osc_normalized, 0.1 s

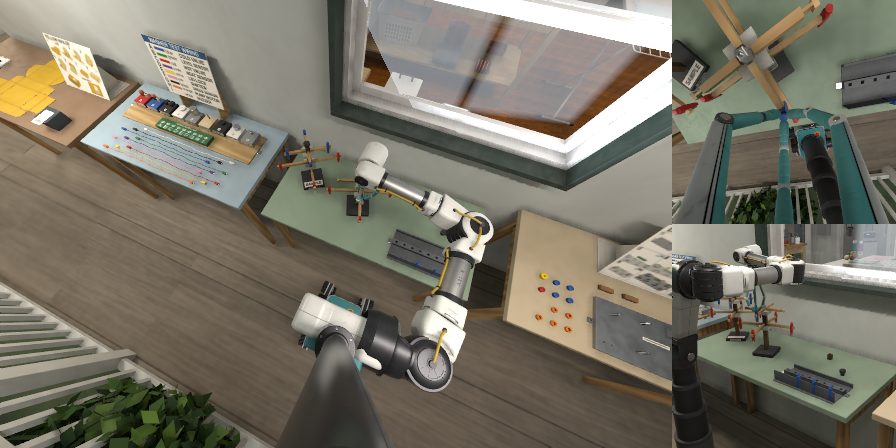R 536 102 296, 3 3 -100, -67 -74 -4, 10, tips 0 -12 199, 10 5 200, -9 5 200. Base. Camera 39 19 1178, 35 15 -92, 39 -92 0

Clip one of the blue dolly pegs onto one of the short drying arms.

[0.000, 0.000, 0.000, 0.000, 0.000, 0.000, 0.86, 0.000, -0.009, 0.001, 0.000, 0.000, 0.000, 0.000, 0.000, 0.000, 0.000, 0.000, 0.000]
